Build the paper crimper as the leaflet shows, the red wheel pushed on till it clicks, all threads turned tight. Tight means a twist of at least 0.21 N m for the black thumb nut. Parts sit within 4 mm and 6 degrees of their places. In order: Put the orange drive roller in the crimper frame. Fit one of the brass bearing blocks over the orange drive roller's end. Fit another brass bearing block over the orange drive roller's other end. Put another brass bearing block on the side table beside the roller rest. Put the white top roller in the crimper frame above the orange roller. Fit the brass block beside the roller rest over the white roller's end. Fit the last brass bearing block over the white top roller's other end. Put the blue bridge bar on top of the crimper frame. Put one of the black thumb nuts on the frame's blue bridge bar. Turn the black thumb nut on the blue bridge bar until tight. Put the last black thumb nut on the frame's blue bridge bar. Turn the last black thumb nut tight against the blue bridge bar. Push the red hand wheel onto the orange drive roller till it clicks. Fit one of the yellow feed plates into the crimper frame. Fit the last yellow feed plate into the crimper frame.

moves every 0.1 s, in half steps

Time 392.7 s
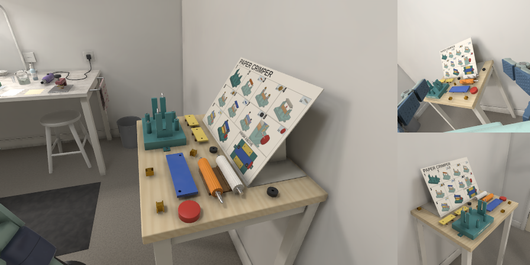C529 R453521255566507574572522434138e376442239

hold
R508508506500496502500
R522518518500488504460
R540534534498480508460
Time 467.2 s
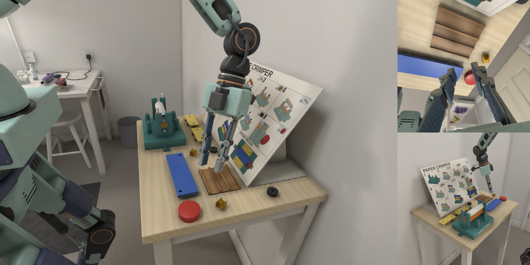C529 R510576350481595475578499437034e459451377

R536522421519518485500
R524532447514514487500
R510532472509510492500
R503520490
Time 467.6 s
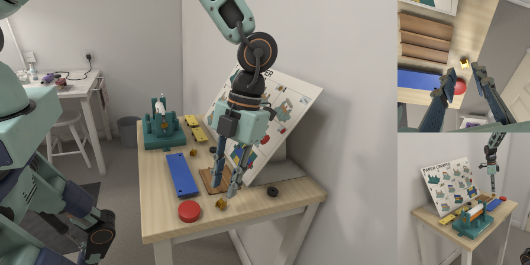C529 R516582337487598488570500429034e464453365

hold
R500500500
hold
R500504500
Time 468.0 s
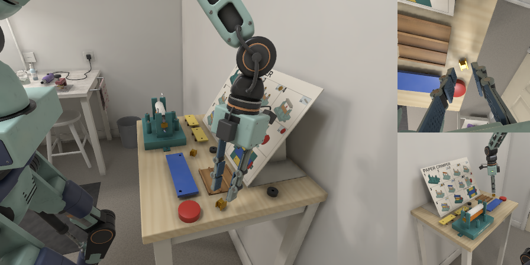C529 R515583337487598488570500428034e465453364

R498520499502502501500
R497536497
R499536498500502500500
R500526500
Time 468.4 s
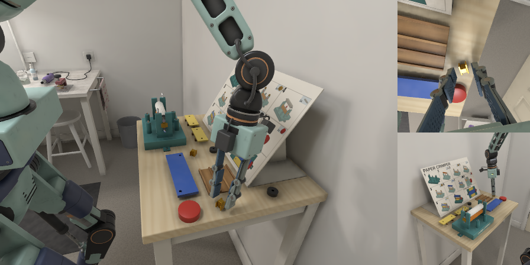C529 R515589336487598489569501427034e467457364

R500512500
R498504499
hold
R500500500500500500478
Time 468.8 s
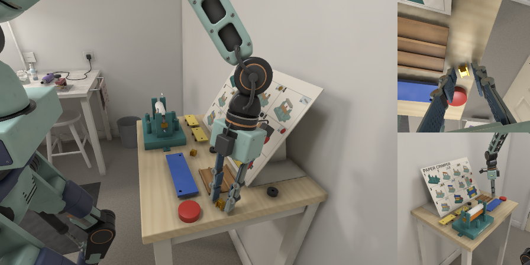C529 R515591336487598488569501427034e468457364

hold
R500500500
hold
hold
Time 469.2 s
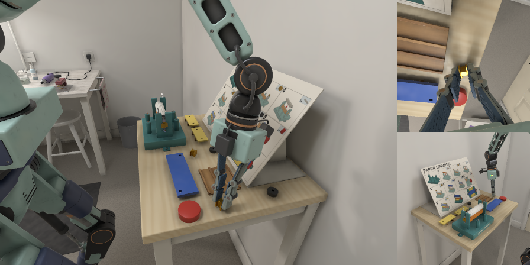C529 R515591337487598488569501427016e468458364

hold
R500500500500500500494
hold
hold
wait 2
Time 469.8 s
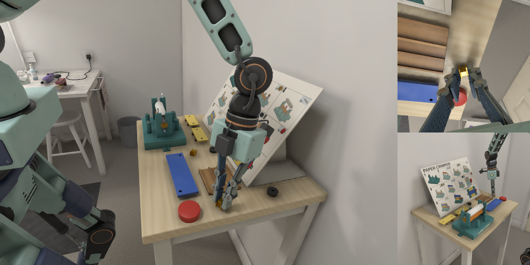C529 R515591337487598488569501427016e468458364

R499476502501494498500
R496450505502482499500
R485426523508460500500
R470416545512436501500
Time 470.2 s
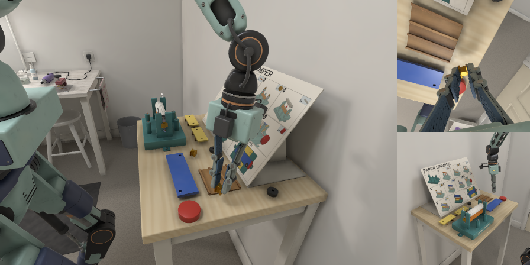C529 R513579340490599490583502445016e462449363

R459420563510422501500
R451430575511416499500
R447442582511414499500e422438483
R443450587509414498500e425448484
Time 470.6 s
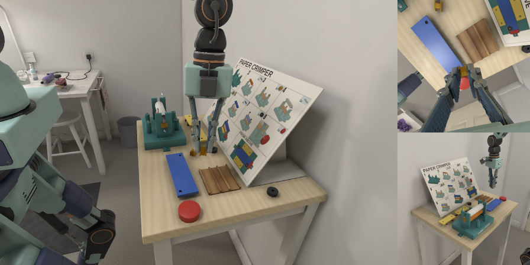C529 R502564357498600494600503507016e444433360

R440456589507414498500
R439462593505412497500
R439466595504410495500
R441470595502410494500
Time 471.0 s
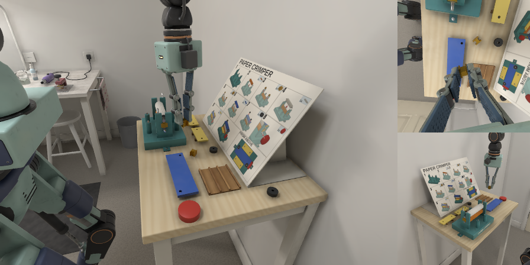C529 R488556377505600497573498568016e428424359

R440478591502410494500
R442484589500410494500
R444490586498410491500
R450498577497414491500
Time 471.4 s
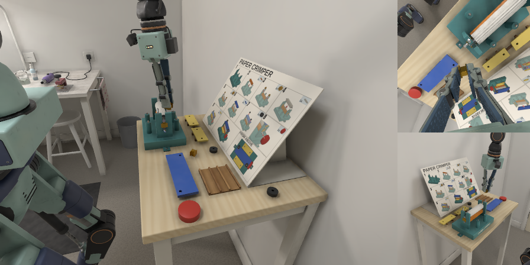C529 R476553396512599502512497599016e418421359

R461510562495424490500
R475520541496440493500
R487528521497462495500
R496528505501484498500
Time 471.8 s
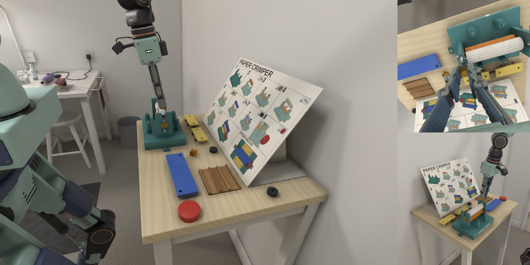C529 R471558404516599504473500596016e418421362

R500518500
hold
hold
hold
R500502500
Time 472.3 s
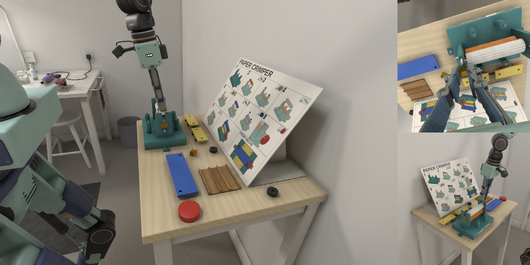C529 R471559404516599505473499596016e419422363

R500504500498500499500
R500508500
R500510500
R500512500
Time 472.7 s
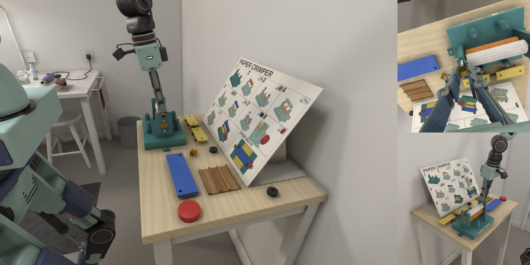C529 R471561404516599504473500596016e420422364

R500510500
R500510500
R500512500
R500512500
